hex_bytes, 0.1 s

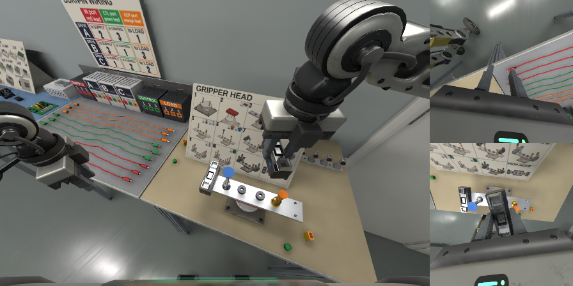R 136 251 191, -1 100 5, 100 1 -1, 36. L -349 368 184, 0 100 0, -54 0 84, 34. Base. Head 0 49. Camera 1360, 0 75 66, 100 0 0

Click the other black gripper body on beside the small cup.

800800800800800800FF8800800800800800800B0A800800753800800
